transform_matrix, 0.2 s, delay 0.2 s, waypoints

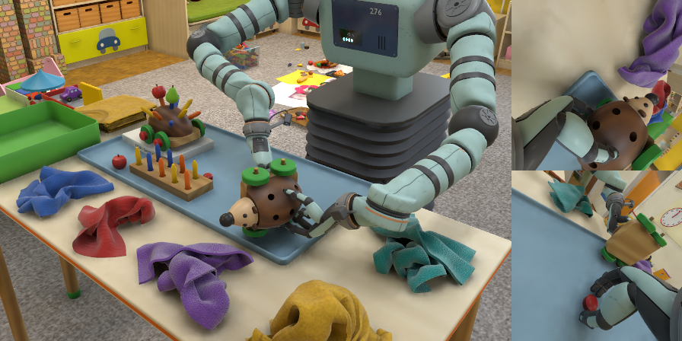R 501 -4 17, 0 0 -100, 71 70 0, 33, tips 13 16 104, 20 62 105, 5 62 105. L 626 156 87, 10 -98 19, -2 19 98, 34, tips 14 -7 104, 14 -69 105, 6 -38 53. Base. Camera 1278 658 609, -66 -58 -47, -66 75 -1
right matrix: -0.704 0.710 -0.003 0.501 0.710 0.704 0.004 -0.004 0.005 0.000 -1.000 0.017; gripper: 0.033; thumb: 0.013 0.016 0.104; index: 0.020 0.062 0.105; middle: 0.005 0.062 0.105
left matrix: 0.994 -0.018 0.105 0.626 0.106 0.193 -0.975 0.156 -0.002 0.981 0.194 0.087; gripper: 0.034; thumb: 0.014 -0.007 0.104; index: 0.014 -0.069 0.105; middle: 0.006 -0.038 0.053
base: 0.000 0.000 0.000

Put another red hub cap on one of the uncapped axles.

right matrix: -0.704 0.710 -0.008 0.500 0.710 0.704 0.002 -0.004 0.007 -0.004 -1.000 0.017; gripper: 0.005; thumb: 0.013 0.026 0.105; index: 0.020 0.055 0.105; middle: 0.005 0.055 0.105
left matrix: 0.994 -0.018 0.105 0.626 0.107 0.193 -0.975 0.156 -0.003 0.981 0.194 0.088; gripper: 0.018; thumb: 0.014 -0.036 0.098; index: 0.016 -0.045 0.102
